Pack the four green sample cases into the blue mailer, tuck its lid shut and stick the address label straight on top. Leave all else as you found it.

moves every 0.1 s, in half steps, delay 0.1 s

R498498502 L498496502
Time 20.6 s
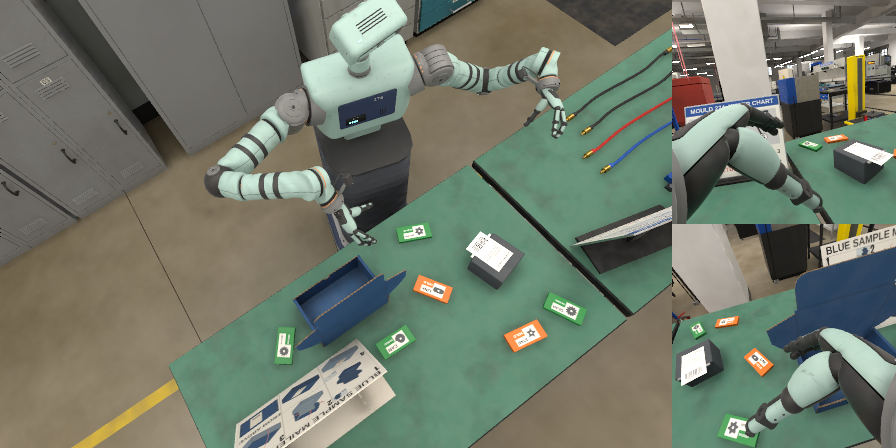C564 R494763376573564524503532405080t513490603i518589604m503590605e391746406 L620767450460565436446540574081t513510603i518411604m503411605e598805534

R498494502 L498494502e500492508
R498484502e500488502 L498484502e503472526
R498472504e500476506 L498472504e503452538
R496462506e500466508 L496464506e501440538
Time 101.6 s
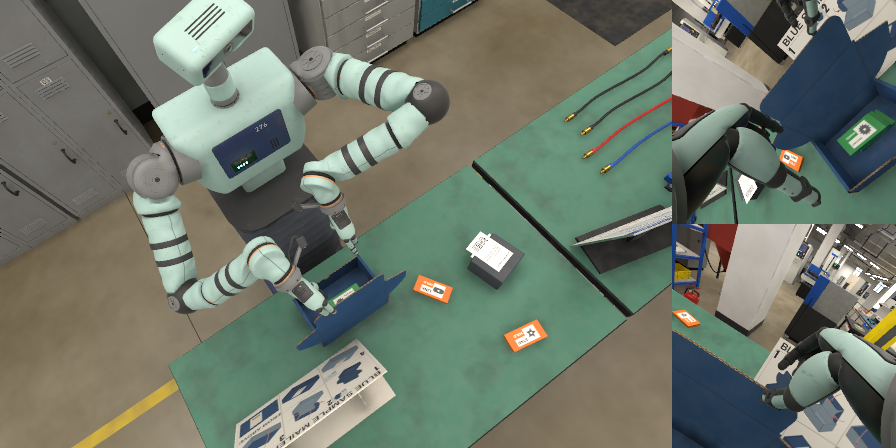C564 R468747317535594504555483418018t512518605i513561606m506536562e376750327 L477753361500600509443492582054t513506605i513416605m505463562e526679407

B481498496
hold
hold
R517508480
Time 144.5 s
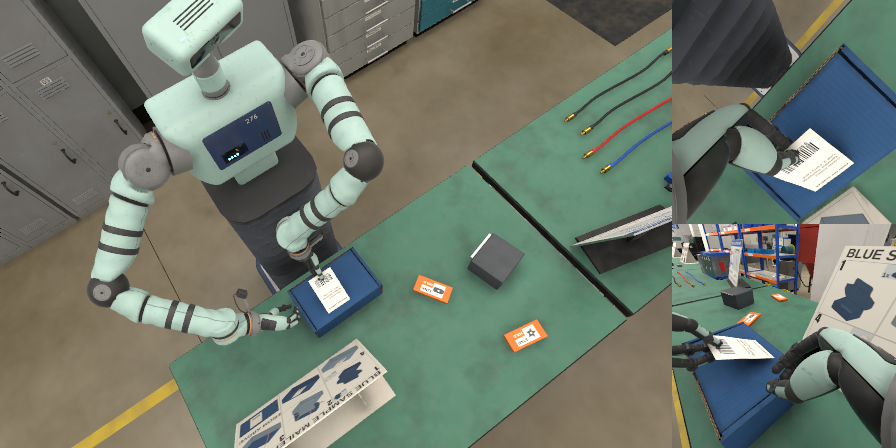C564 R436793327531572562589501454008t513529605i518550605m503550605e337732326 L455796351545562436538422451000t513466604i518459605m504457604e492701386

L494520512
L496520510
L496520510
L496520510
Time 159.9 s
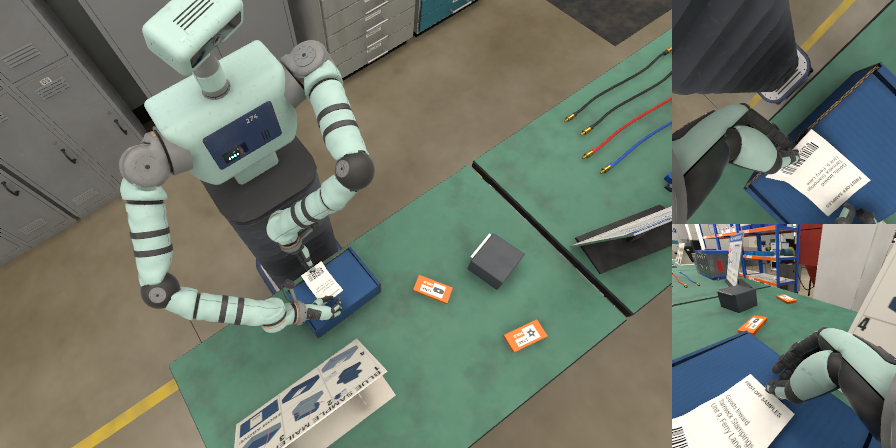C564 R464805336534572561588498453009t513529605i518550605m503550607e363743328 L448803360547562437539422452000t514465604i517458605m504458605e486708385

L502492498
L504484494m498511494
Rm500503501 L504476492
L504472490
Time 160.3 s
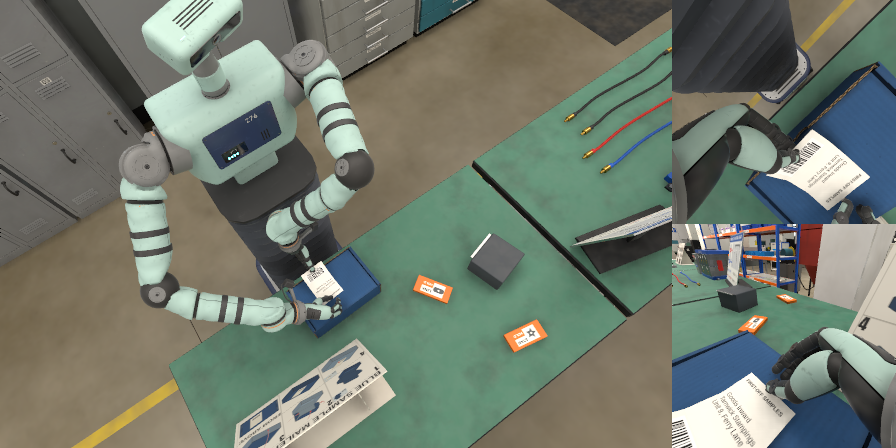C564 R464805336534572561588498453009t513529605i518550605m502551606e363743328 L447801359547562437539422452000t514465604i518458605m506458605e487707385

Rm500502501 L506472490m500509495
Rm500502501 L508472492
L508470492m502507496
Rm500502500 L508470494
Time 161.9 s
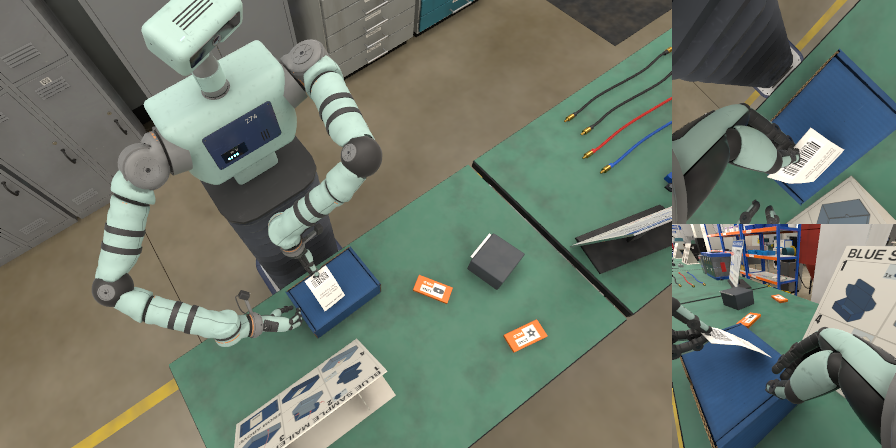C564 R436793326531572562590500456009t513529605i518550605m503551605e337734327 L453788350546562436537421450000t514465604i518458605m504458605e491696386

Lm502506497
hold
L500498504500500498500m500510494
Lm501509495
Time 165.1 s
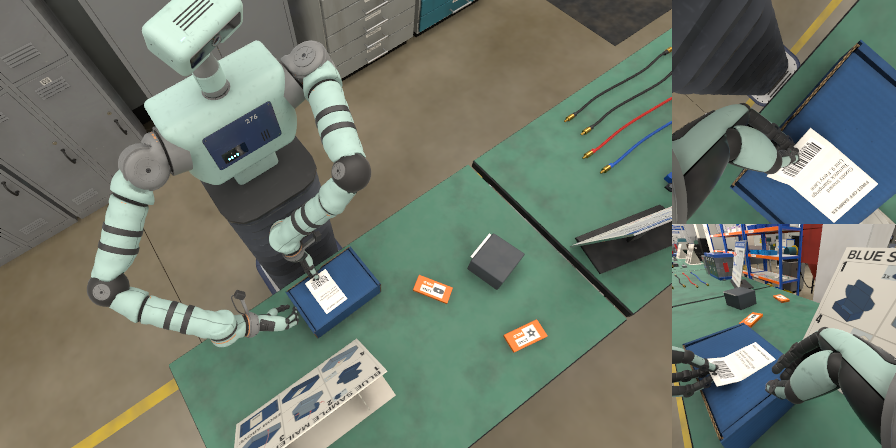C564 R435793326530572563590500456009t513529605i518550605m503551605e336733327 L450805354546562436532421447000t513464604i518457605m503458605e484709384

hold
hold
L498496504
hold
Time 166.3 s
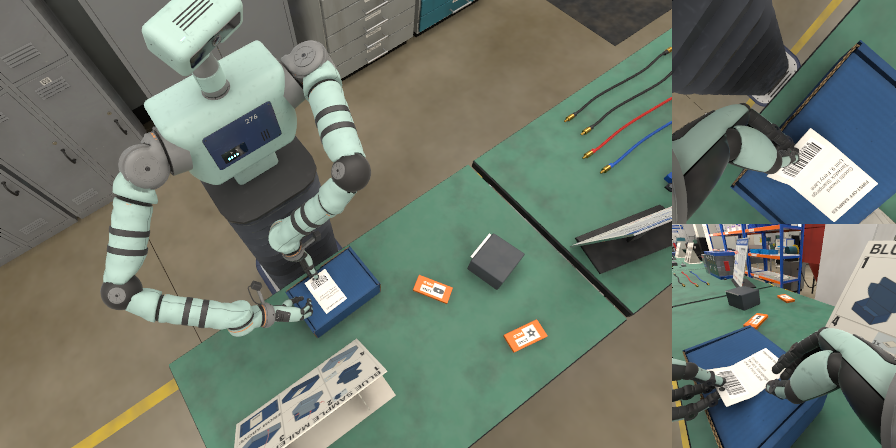C564 R446796334531572562590500456009t513529605i518550605m503551605e344735325 L450805354546562436532421447000t513464604i518457606m503458605e484709384

R553520545
R547522539e558502494
R531522525e540508501
R512526512e516522512
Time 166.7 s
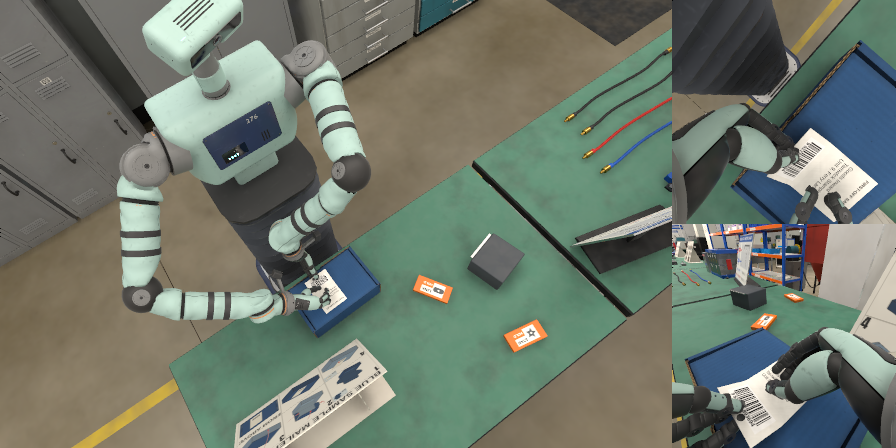C564 R457801343531572562590500456009t513529605i518550605m503551605e357736324 L450805354546562436532421447000t513464604i518457606m503458605e484709384

R502526506500502500500e504530518
R500522504e500528518
R500514504
Rm500502502
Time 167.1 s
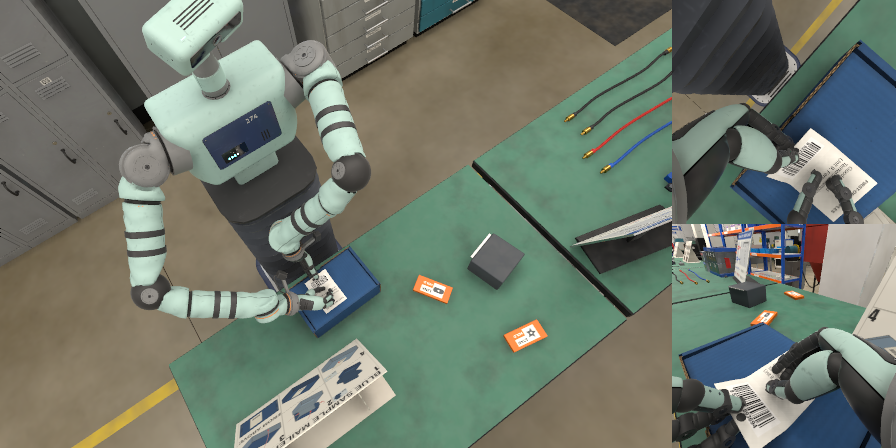C564 R458806343532572562589499455007t513529605i518550605m504548603e359741327 L450805354546562436532421447000t513464604i518457606m503458605e484709384

Lt500473485m502510494
R496508502m499503504
Rm499504504 Lt500479490i498516492m502508496
Rm499505505 Lt500493498i499506498m502503499
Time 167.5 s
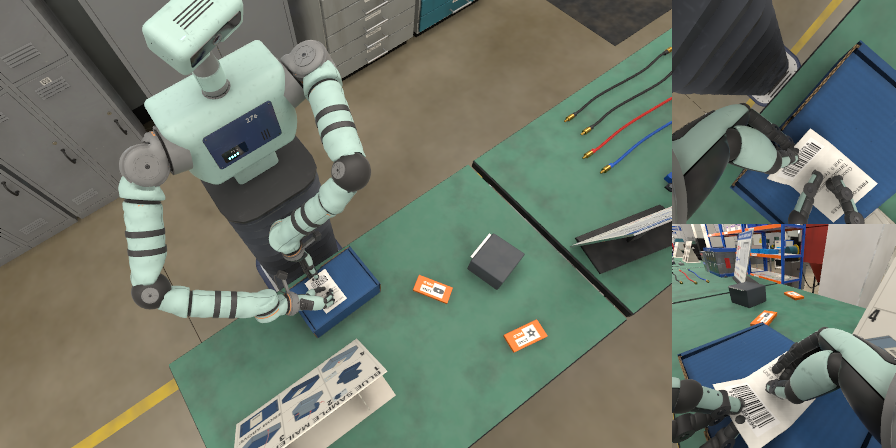C564 R458806343532572562589499455007t513529605i518550605m504547603e359742327 L450805354546562436532421447000t513464604i518457606m501458605e484709384

Lt501500500i500499500m500499500
Rm498507505 Lt501501500i501498500m500499500
Lt500501500i501495501m500498500
Rm498508504 Lt500501499i500496500m500497499
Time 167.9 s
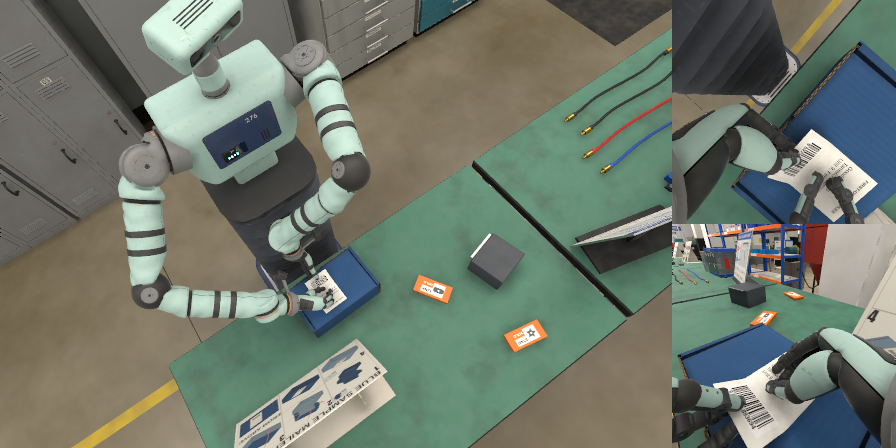C564 R458805343532572562589499455007t513529605i518550605m504547604e359741327 L450805355546562436532421447000t514467605i518457606m502456606e484709384

Lt500504499i500491500m500493499
Rm498509504 Lt499508499i500488499m501492500
Lt499506500i500487498
Rm498510505 Li500491497
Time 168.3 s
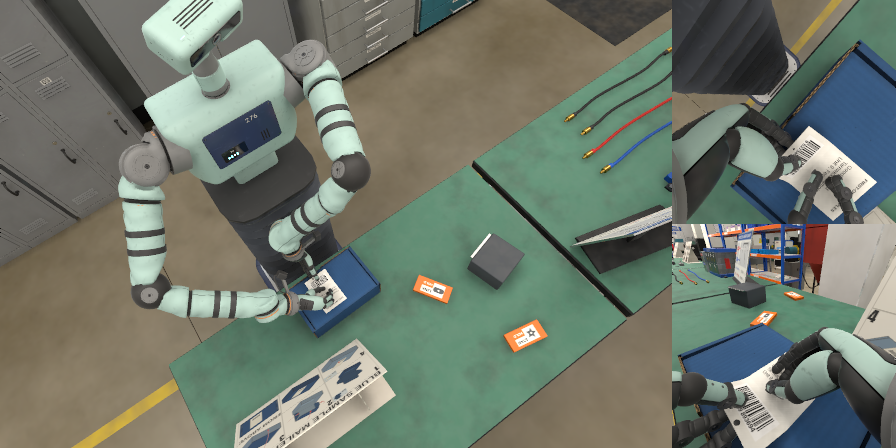C564 R458805343532572562589499455007t513529605i518550605m504547604e359741327 L450805354546562436532421447009t513472604i518449605m503452604e484709384

Rm498511505 Li500499500m501494501
L502496502i500503501m501494501
Rm498512505 L502492502m501493502
hold
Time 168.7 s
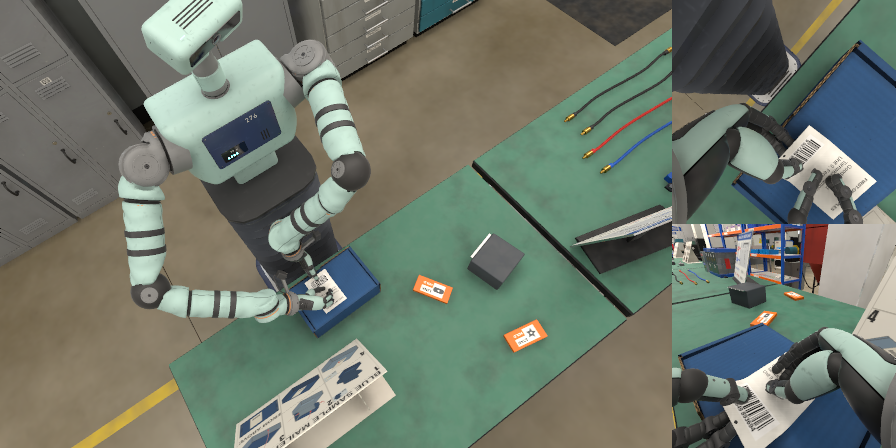C564 R458805343532572562589499455007t513529605i518550605m504548604e359741327 L450804354546562436532421447014t513474604i518446605m504449605e485709384

Rm498513505 Lt500499500m500496501
Li500501500
L502498502
Rm498514505
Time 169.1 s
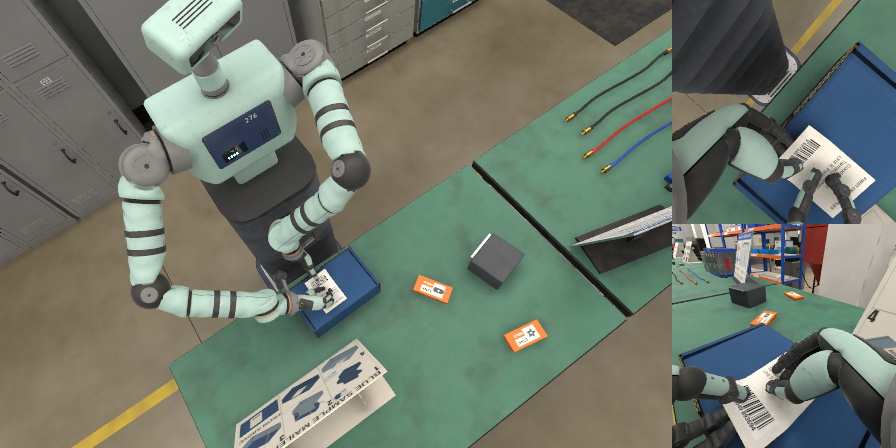C564 R458805343532572562589499455008t513529605i518550605m504548604e359741327 L450804354546562436532421447014t513474604i518448605m504447605e485708384

L498496506
Rm497514506 L494494512t500501500i500499500m500496500
Rm497515506 L492494516i500499500
L489492520t500503500i500497500m500494501
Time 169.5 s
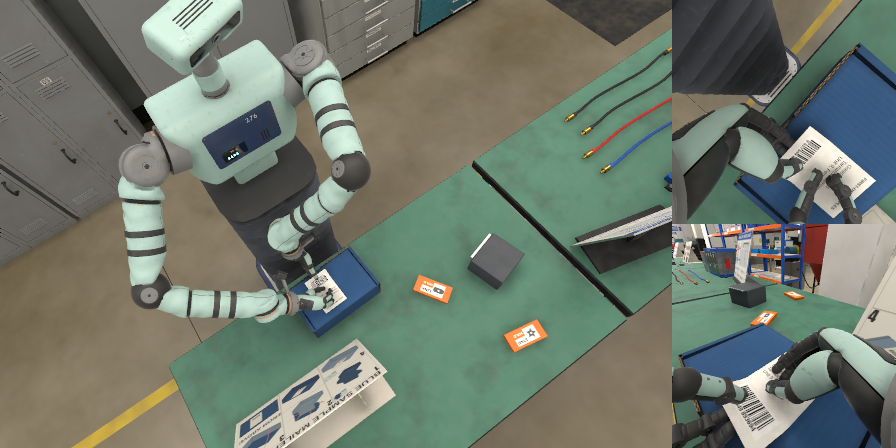C564 R458805343532572562589499455007t513529605i518550605m504547604e359741327 L450803355546561436532421447015t513474604i518447606m504446605e484708384

Rm497517506 L487488522t500508500i500493500m499488501
L488488516t500503500i500497500m500497500
Rm498516506 L490488514t500507500i500494499m500496499
Rm498516506 L490488514t500510500i500490499m500494499
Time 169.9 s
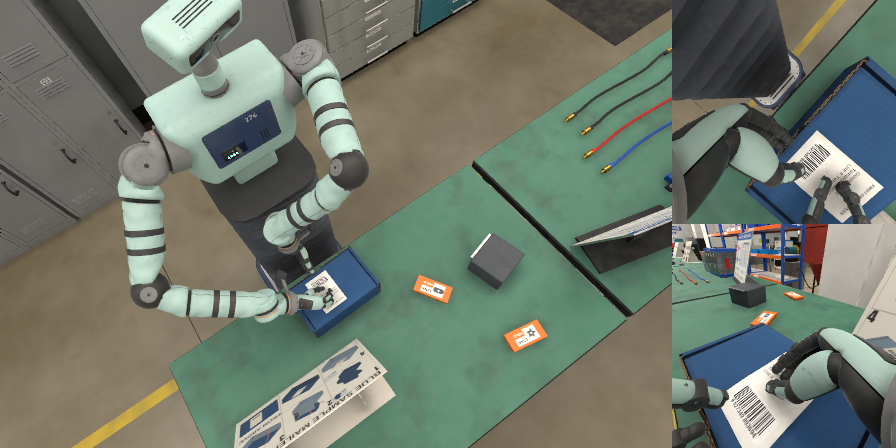C564 R458805343532572562589499455008t513529605i518550605m503550605e358741327 L447802359546561436531421447026t512479604i518442606m503439606e484707384

Lt500511500i500490500
Lm500495500
hold
Li500499500
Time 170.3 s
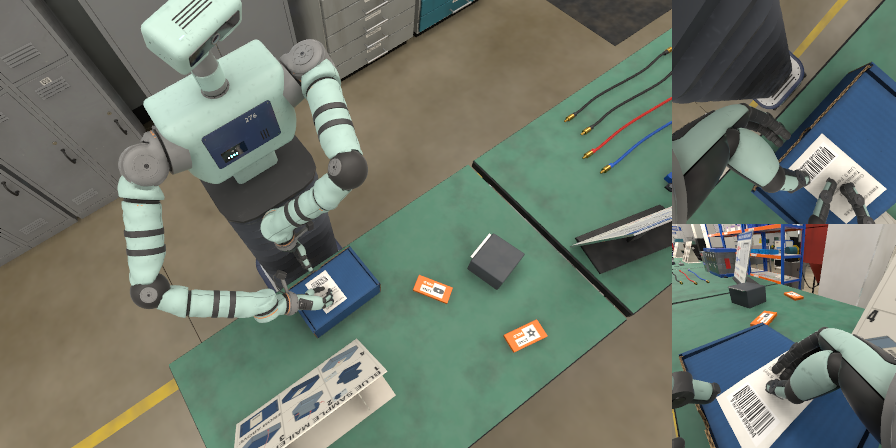C564 R458805343532572562589499455008t513529605i518550605m504550605e358741327 L446800360546561436531421447045t512490604i518432605m504432605e483706384

hold
Rm497517506
hold
L504500498
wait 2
Rm497517507
hold
Rm497518507 L508498504i500499500m500499500
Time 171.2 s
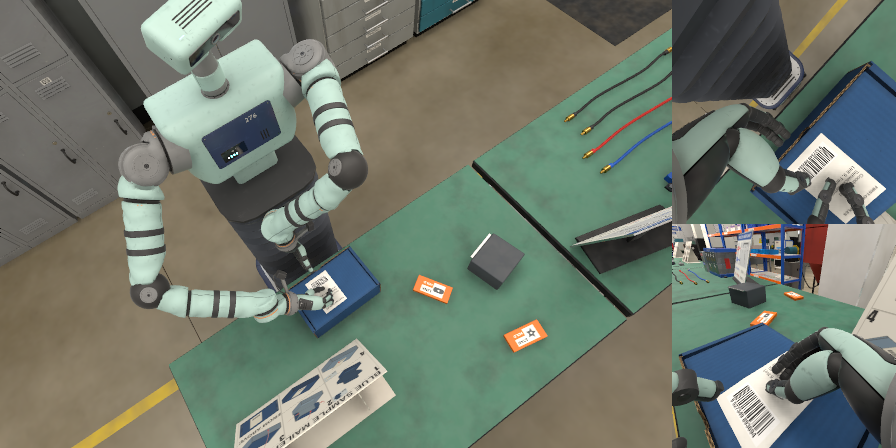C564 R458805343532572562589499455008t513529605i518550605m503549605e359741327 L446801360546561436532421447046t512490604i518432605m504432605e483706384

L520498513
L537498523t500501500i500498500m500498500
Rm497519505 L553498533
L561500538t500502500i500498500m500498500e542486517
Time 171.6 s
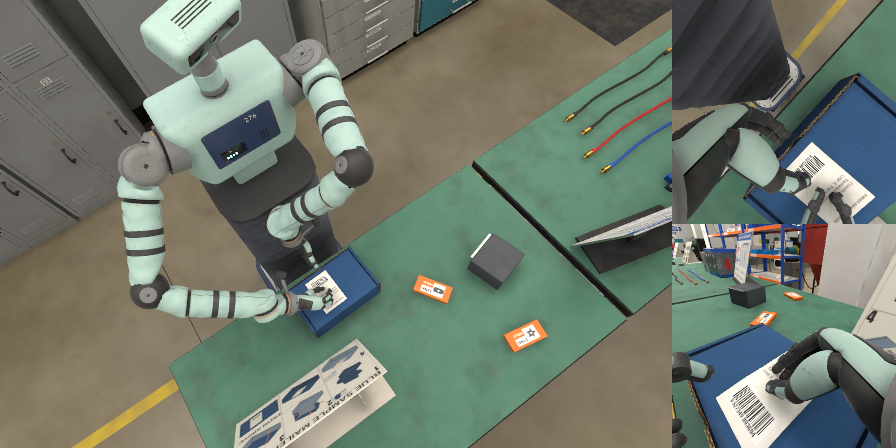C564 R458805343532572562589499455008t513529605i518550605m503549606e359741326 L453800365546561436532421447048t512491604i518430605m504430605e490705386

L561500538e538484517
L557502536t500502500i500498500m500498500
L551510533i500499500
L539520525
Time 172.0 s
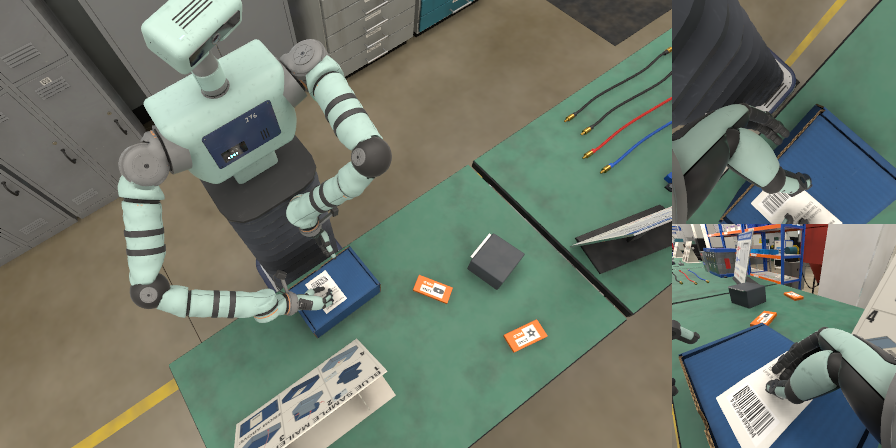C564 R458805343532572562589499455008t513529605i518550605m503549605e358741326 L464801371545561435532421447051t512492604i518428605m503429605e497702389

L520532511
Rm498519505 L508538502
L502540500
R494514510m498520506 L502540500
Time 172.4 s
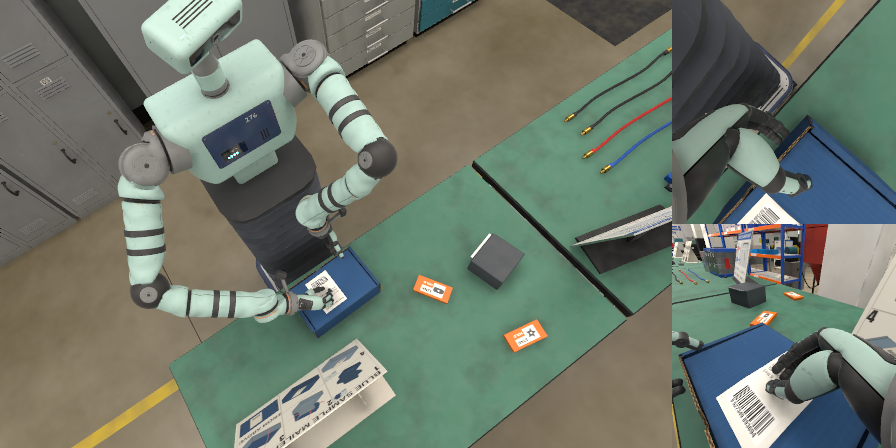C564 R458805343532572562589499455008t513529605i518550605m504550605e358741327 L467809374546562436532421447052t512493604i518428605m503428605e500708391

R485514524 L502538502
R477514539 L502530502e490524500
R473516547m497514505e492492496 L502514502
R471518553m497507503e474520515
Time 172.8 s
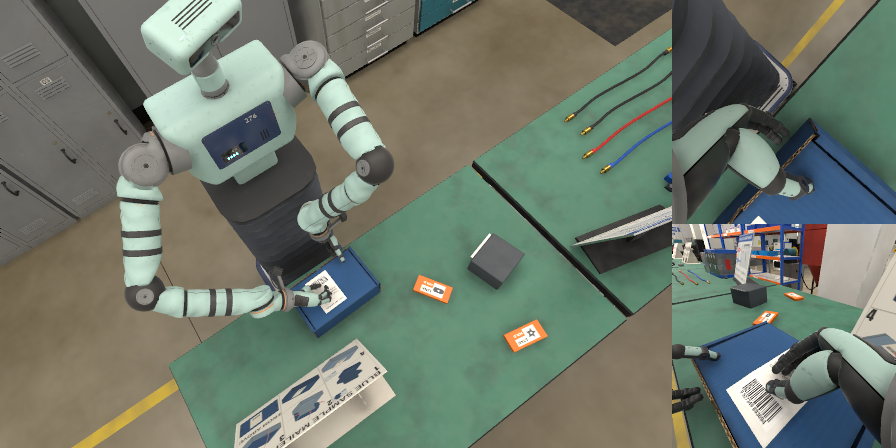C564 R454805347534572561589497454016t513529605i518550605m504566609e356737324 L467816374546561436531421447057t513497604i518428605m503428605e498715392

R471518555m497500502 Lt500495501
R479520553m497490501 Lt500494501
R497516548m497486500 Lt500493501
R517514542m498482499 Lt500492500
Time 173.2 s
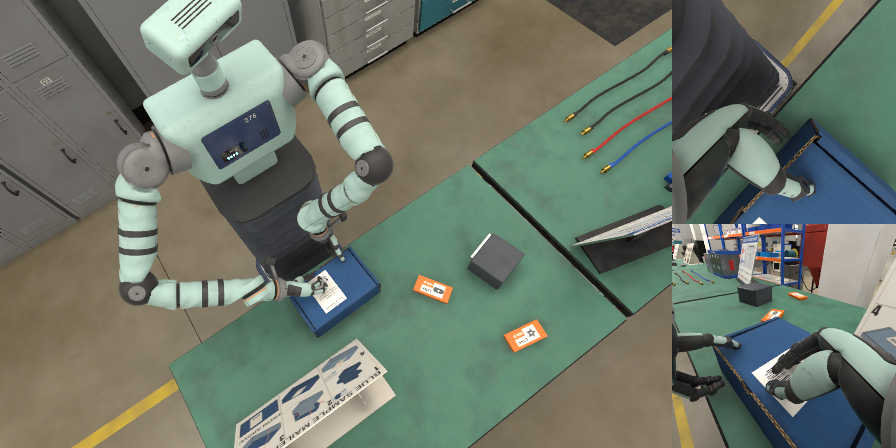C564 R450806354534572560589497454018t513529605i518550605m504568610e349744330 L467816374546561435531421448057t514498604i518428605m503428605e498715392

R535514525m498484498 Lt498491500
R542514503m499490498 Lt497490500
R544510485 Lt497489500
R541506465m499506503e565460466 Lt496488500
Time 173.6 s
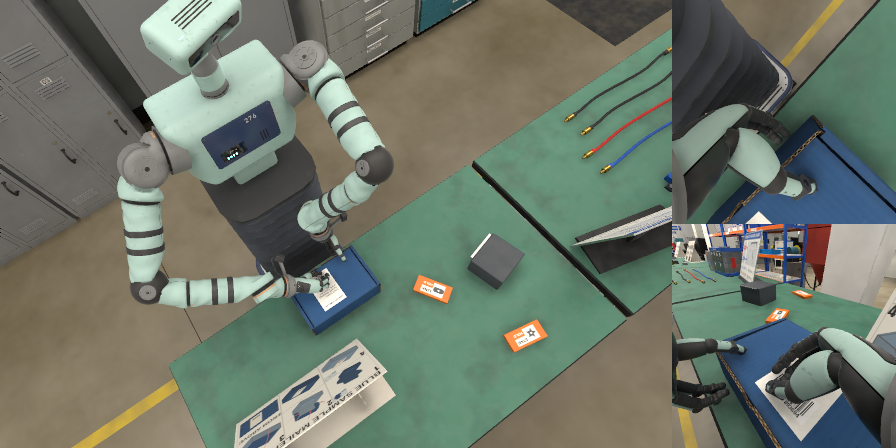C564 R456807355532572562589499455003t513529605i518550605m503539601e354747331 L468816374546561435531421448057t515498604i518428605m503428605e498715392

R541502451m498511506e553472479
R539502445m498514507 Lt497487500
R537502447m498517508 Lt498486500
R521502451m498519508 Lt498485500
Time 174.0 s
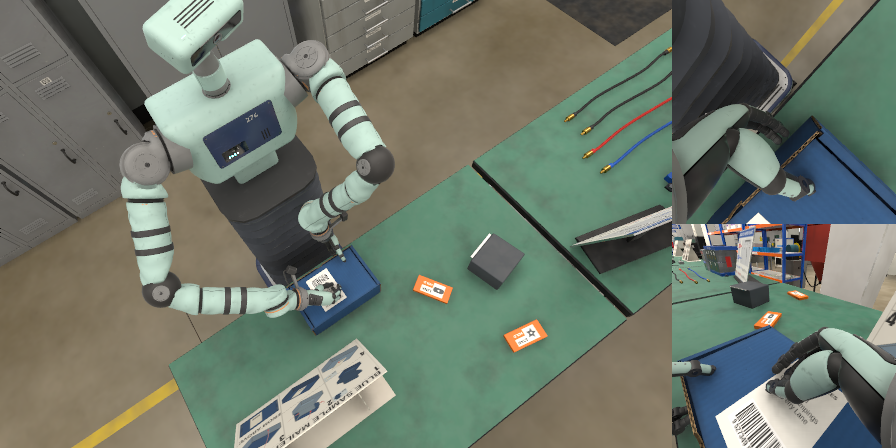C564 R465807345531572562589500455002t513529605i518550605m504538600e365743327 L468816374546561435531421448057t513497604i518428605m503428605e498715392

R495504456m498522508 Lt498485500
R473506461m498523508 Lt498484500
R459508465m499521507 Lt498483499
R452510483m500518506
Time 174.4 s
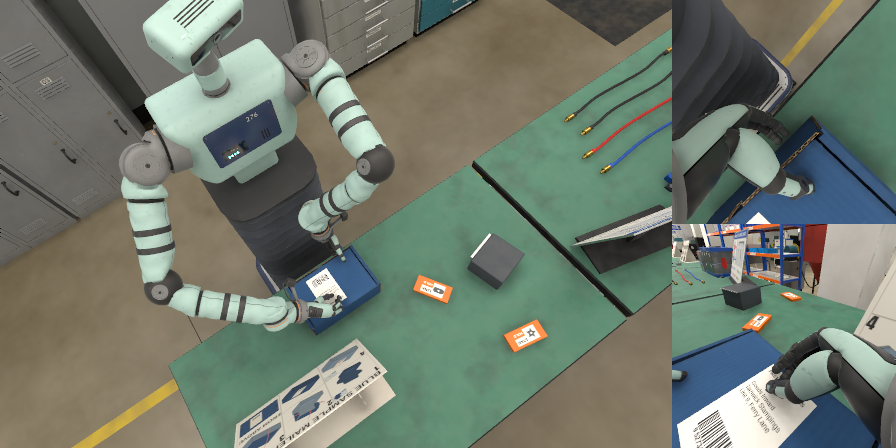C564 R464805337532572562589500455008t513529605i518550605m504550604e364746329 L468816374546561435532421448056t512497604i518428605m503428605e498715392

R450514513 Lt498482499
R453516535m498506503
R455516549m496497501 Lt498482499
R458514557m495487500 Lt498481499
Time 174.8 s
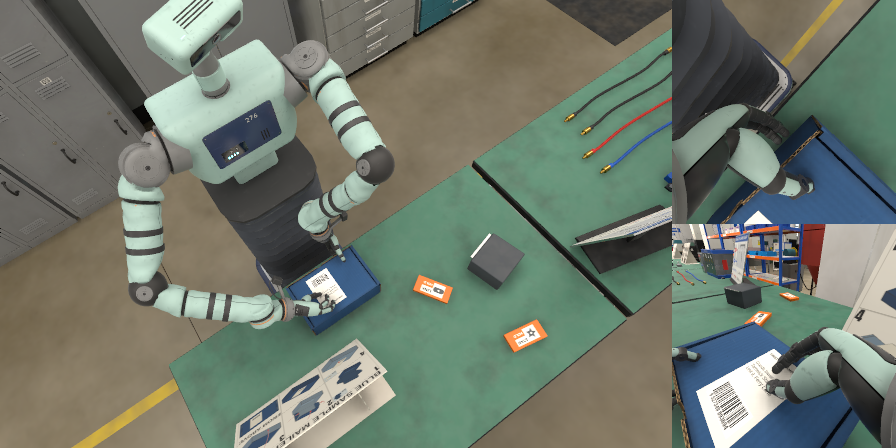C564 R455805340533572561589498454020t513529605i518550605m507574610e355745329 L468816374546561435531421448055t513496604i518428605m503428605e498715392

R458514559m495479498
R461514553m495475496e478494501 Lt497481499
R469514543m496475496 Lt497480499
R477514531m496476494
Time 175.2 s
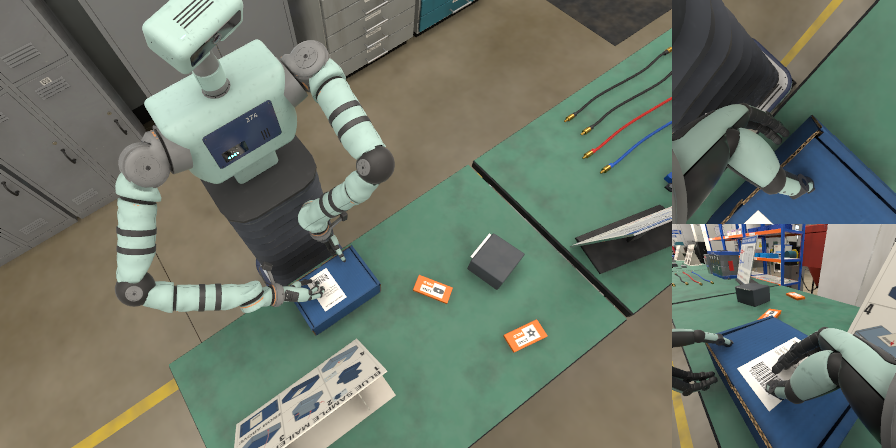C564 R447806350534572561589497454017t513529605i518550605m505566609e348742328 L468816374546561435531421448055t513495604i518428605m503428605e498715392

Rm499478493
R492512508m499484494 Lt498479498
Rm500489496
Rm500497499
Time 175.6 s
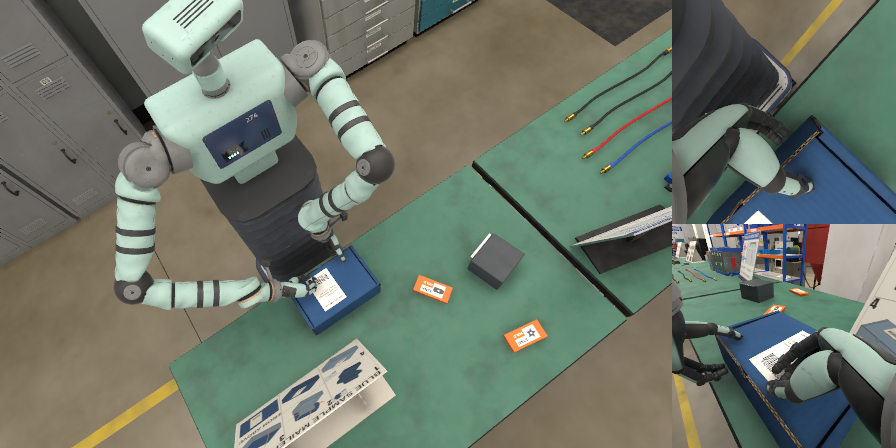C564 R445807353532572562589499455004t513529605i518550605m503541601e346743330 L468816374546561435531420448055t513495605i518428605m503428605e498715392

R496496502t500497500i500503500m500503501 L500498500t498478498
R496482502m499506503 L498482502
R496464498t500496500i500504500m499511504 L498464502t497479498
R492446494t500492500i500507500m500514503 L496446504t498485498
